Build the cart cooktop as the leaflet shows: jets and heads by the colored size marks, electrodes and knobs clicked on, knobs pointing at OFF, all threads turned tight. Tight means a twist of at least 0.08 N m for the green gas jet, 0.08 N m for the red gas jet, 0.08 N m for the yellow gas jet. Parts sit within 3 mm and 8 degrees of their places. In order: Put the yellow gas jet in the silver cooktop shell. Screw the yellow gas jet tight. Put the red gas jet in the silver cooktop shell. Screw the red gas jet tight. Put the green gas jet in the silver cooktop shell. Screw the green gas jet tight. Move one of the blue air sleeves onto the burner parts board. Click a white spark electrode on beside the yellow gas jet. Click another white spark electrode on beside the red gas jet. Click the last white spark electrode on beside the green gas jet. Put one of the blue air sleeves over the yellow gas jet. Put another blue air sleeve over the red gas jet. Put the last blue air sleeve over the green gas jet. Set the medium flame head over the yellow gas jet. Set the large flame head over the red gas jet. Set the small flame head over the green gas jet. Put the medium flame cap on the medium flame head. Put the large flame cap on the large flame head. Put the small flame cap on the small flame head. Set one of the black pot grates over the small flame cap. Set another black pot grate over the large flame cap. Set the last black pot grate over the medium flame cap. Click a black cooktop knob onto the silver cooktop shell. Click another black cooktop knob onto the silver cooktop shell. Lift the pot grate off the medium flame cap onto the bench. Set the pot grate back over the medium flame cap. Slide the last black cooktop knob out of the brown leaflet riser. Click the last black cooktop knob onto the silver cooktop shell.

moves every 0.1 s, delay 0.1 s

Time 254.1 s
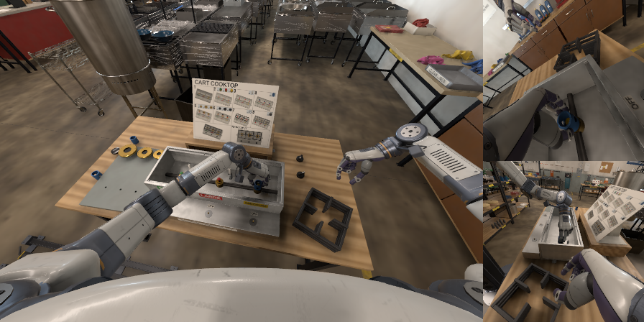C552 R598628328476587456412500547018t515524624i515570625m506543574r490540566l479539559e632578260 L520661344501600496400501499029t515476624i523432626m506433625r490457556l478458551e434613295 E500552

L500506500
L500505500t500489498i500507498
hold
hold
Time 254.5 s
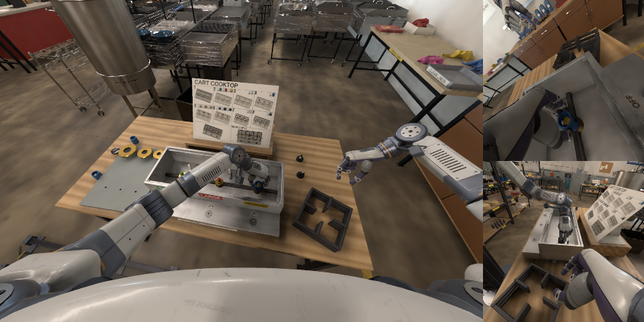C552 R598628328476587456412500547018t515524624i515570625m506543574r490540566l479539559e632578260 L520663344501600496400501499029t515476624i524432626m506433625r490457556l478458551e434614295 E500552

hold
Lt501494499i499503499m500503499
L499500500t501500500i499500500m500501500
Lt500502500i500498500m500498500
Lt500504500i500496500m500496500
Lt500510500i500488500m500489500r500501502l500501501
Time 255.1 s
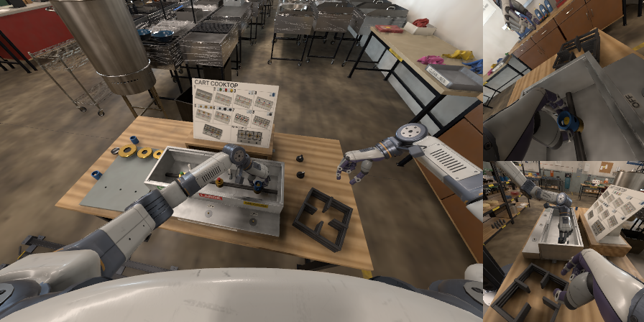C552 R598628328476587456412500547018t515524624i515570625m506543574r490540566l479539559e632578260 L520663344501600496400501499032t514478624i524431626m506431625r490457556l478458551e434614295 E500552

Lt500508500i500488500m500488500r500504504l501502505
Lt501505500i500493500m500492500r500501505l500501504
Lm500498500r500501503l501502504
Lr500499504l500501504
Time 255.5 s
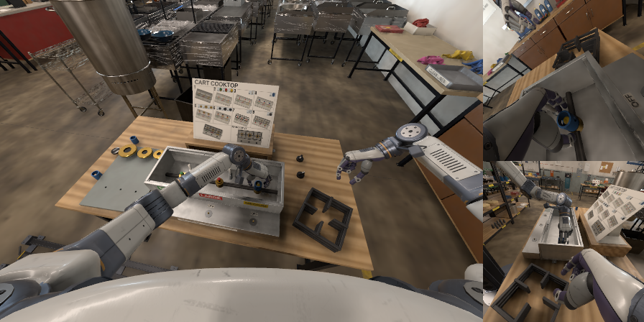C552 R598628328476587456412500547018t515524624i515570625m506543574r490540566l479539559e632578260 L520663344500600496400500499051t514486624i524420626m507420625r490459559l478460554e434614295 E500552

Lr500500504l501501504
L500498500
L500489500500498500500r500500502
L497479501500494500500t500502500i500499500m500498500r500500502l500500501
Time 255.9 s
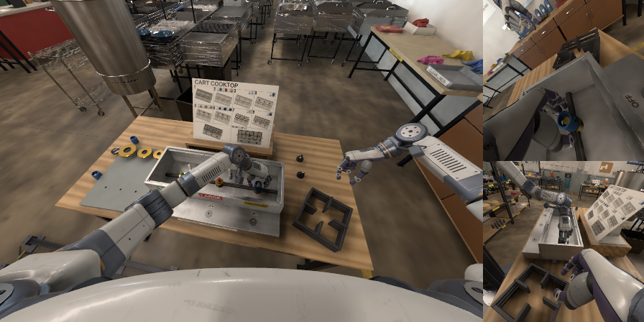C552 R598628328476587456412500547018t515524624i515570625m506543574r490540566l479539559e632578260 L520663344501600496400500499051t515486624i524420626m506420625r490459564l479461559e434614295 E500552

L484474504501489500500r500501501
L468476506501486500500r500501501
L455479509500483500500
L449482511500482500500
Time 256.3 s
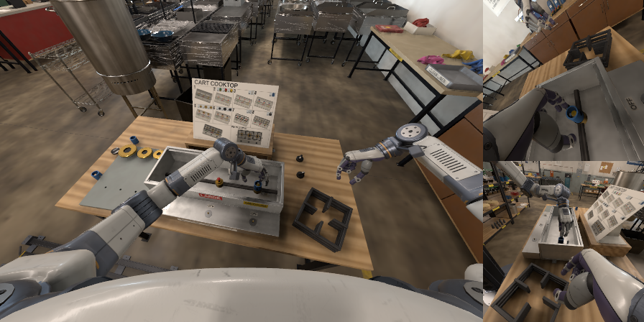C552 R598628328476587456412500547018t515524624i515570625m506543574r490540566l479539559e632578260 L511653346501600498402501483054t515487624i524419626m507419625r490460566l479461559e427613294 E500552

L448483511500481500500
L448483511500481500500
L448483511500481501500
L448484512500482501500
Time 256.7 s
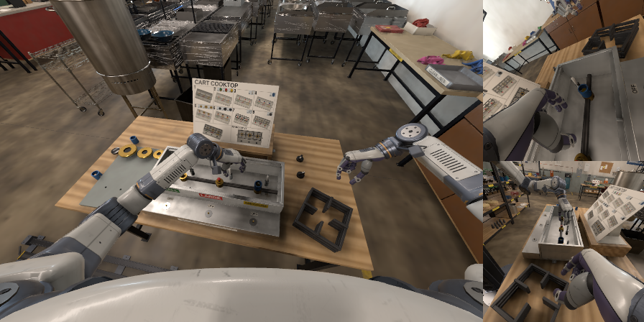C552 R598628328476587456412500548018t515524624i515570625m506543574r490540566l479539559e632578260 L490645351502600498410501456054t515488624i524419626m507419625r490460566l479461559e411612288 E500552

L451485510500483501500
L457487509500485500500
L467489507500488500500
L477493505500492500500
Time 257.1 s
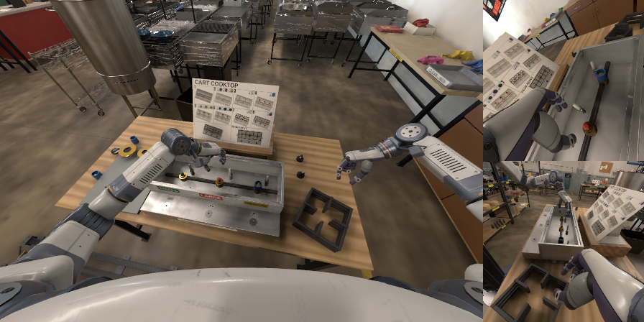C552 R598628328476587456412500548018t515524624i515570625m506543574r490540566l479539559e632578260 L473640355502600499421501438054t515488624i524419626m507419625r490460566l479461559e399608282 E500552

L488497503500496501500
hold
hold
hold
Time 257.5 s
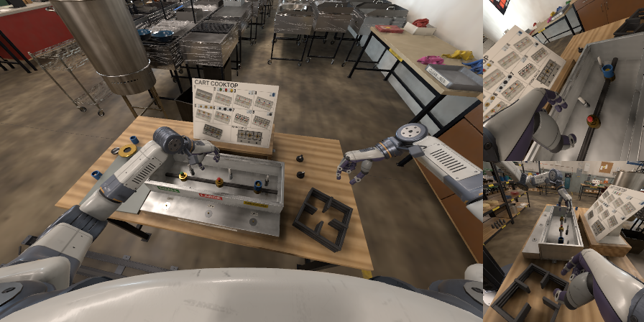C552 R598628328476587456412500547018t515524624i515570625m506543574r490540566l479539559e632578260 L467638356501600499426500433054t515488624i524419626m507419625r490460566l479461559e395607281 E500552

hold
B501506502
B503516505
L498500501 B505528508
B507539512
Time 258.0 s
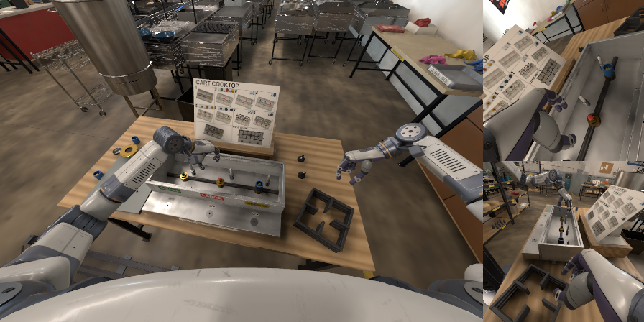C552 R597629328476587456412500547018t515524624i515570625m506543574r490540566l479539559e631578261 L466638356501600499426500433054t515488624i524419626m507419625r490460566l479461559e394607281 E500552

B510549515
B512556517
B514562519
B515565520
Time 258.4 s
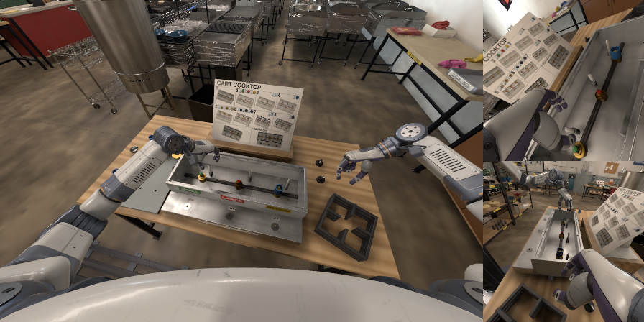C552 R598628328476587456412500547018t515524624i515570625m506543574r490540566l479539559e632578260 L466638356501600499426500433054t515488624i524419626m507419625r490460566l479461559e395607281 E500552

B516565520
B517564520
B517562519
B517556517
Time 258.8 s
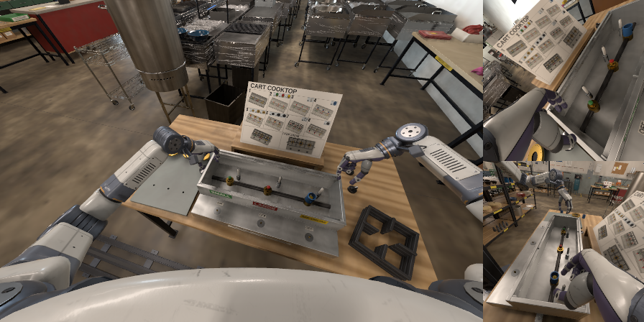C552 R598628328476587456412500547018t515524624i515570625m506543574r490540566l479539559e629578262 L467638356501600499426500433054t515488624i524419626m507419625r490460566l479461559e392607281 E500552

B516548515
B513539513
B509530510
B506519506
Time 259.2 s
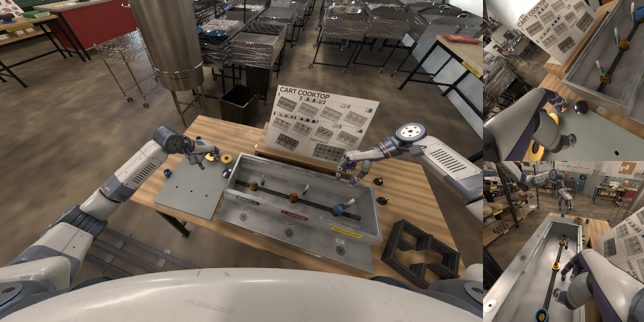C552 R598628328477587456412501547018t515524624i515570625m506543574r490540566l479539559e633578260 L467638356502600499426501433054t515488624i524419626m507419625r490460566l479461559e396607280 E500552

B503508502
hold
hold
hold
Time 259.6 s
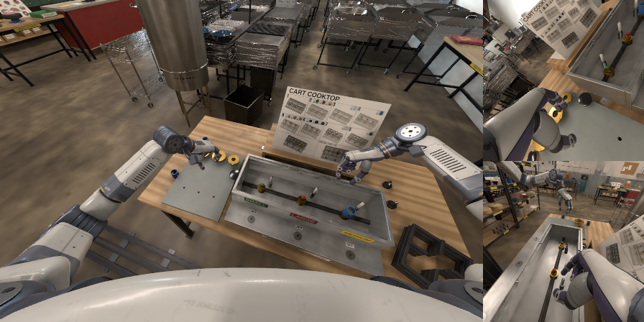C552 R598628328477587456412500547018t515524624i515570625m506543574r490540566l479539559e633578260 L467638356502600499426500433054t515488624i524419626m507419625r490460566l479461559e396607281 E500552

hold
hold
hold
hold
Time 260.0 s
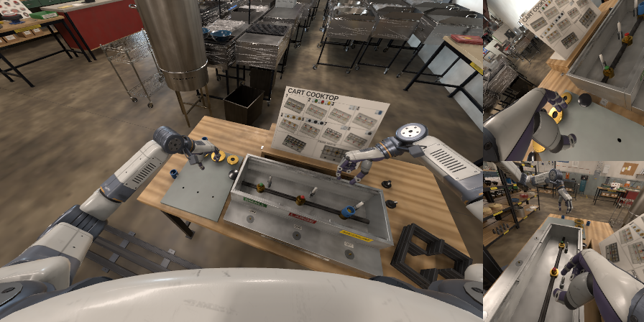C552 R598628328476587456412500547018t515524624i515570625m506543574r490540566l479539559e633578260 L467638356501600499426500433054t515488624i524419626m507419625r490460566l479461559e396607281 E500552

hold
hold
hold
L497501501500499500500
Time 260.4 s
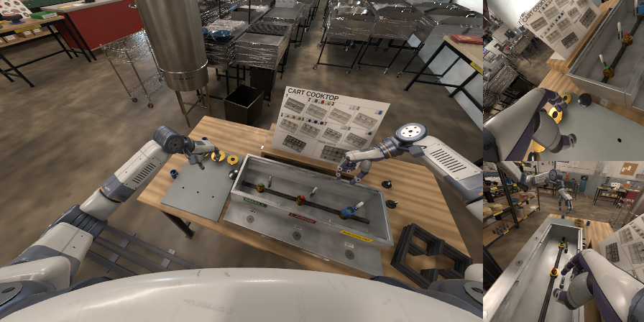C552 R598628328476587456412500547018t515524624i515570625m506543574r490540566l479539559e632578260 L466638356501600499426500433054t515488624i524419626m507419625r490460566l479461559e395607281 E500552

L493503501500497500500
L486507503500495500500
L479510504500492500500
L470515506500488500500
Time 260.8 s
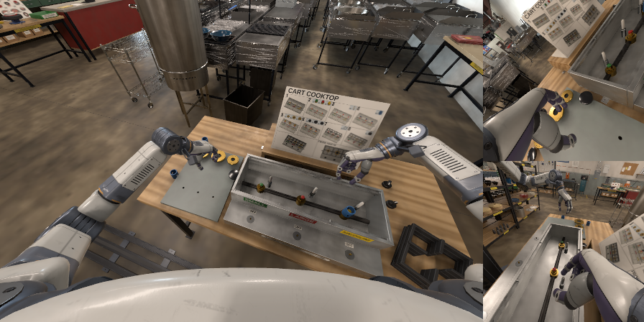C552 R598628328476587456412500547018t515524624i515570625m506543574r490540566l479539559e632578260 L464639357501600499428500430054t515488624i524419626m507419625r490460566l479461559e394607279 E500552

L463519507500485500500
L457521508500483501500
L456521509501482501500
L455522510501482501500
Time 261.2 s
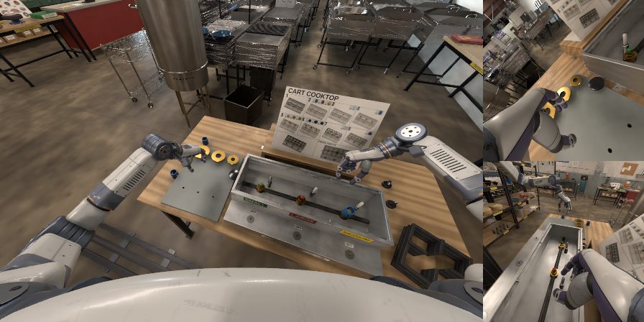C552 R598628328476587456412500547018t515524624i515570625m506543574r490540566l479539559e632578260 L449646360501600499444500417054t515488624i524419626m507419625r490460566l479461559e390607273 E500552

L456523509500482500500
L455522509500482501500
L456522509500482501500
L460520508500484501500
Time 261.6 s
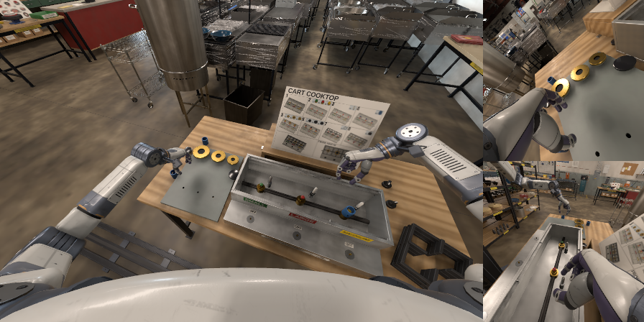C552 R598628328476587456412500547018t515524624i515570625m506543574r490540566l479539559e632578260 L431655364501600500467500406054t515488624i524419626m507419625r490460566l479461559e387608267 E500552

L466517507500486501500
L473513506501489501500
L482509504501493500500
L490505502500496500500
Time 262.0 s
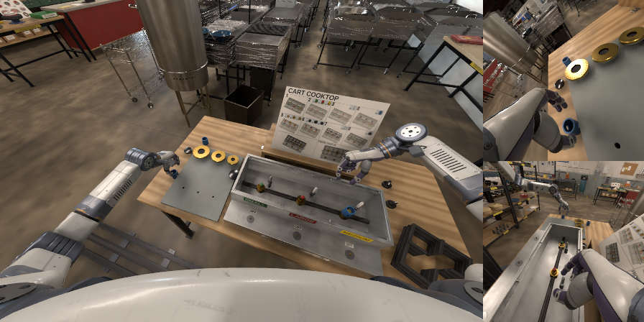C552 R598628328476587456412500547018t515524624i515570625m506543574r490540566l479539559e632578260 L416663368500600500487500401054t515488624i524419626m507419625r490460566l479461559e387609265 E500552

hold
hold
hold
L501508499500501501500
L501517499501501501500t500494500i500505500m500505500
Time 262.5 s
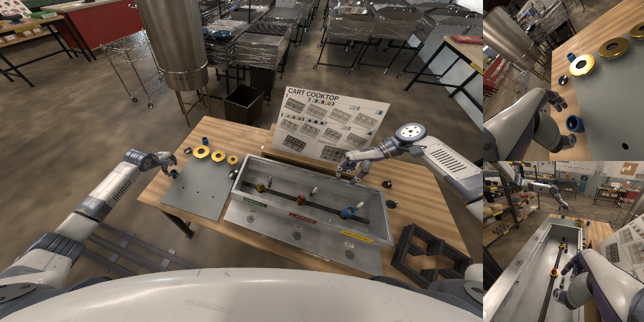C552 R598628328476587456412500547018t515524624i515570625m506543574r490540566l479539559e632578260 L414664368500600500490500400054t515488624i524419626m507419625r490460566l479461559e387609265 E500552

L501522499
L500519499i500505500m500505500
L500512500t500496500i500506500m500505500
Lt500496500i500506500m500505500
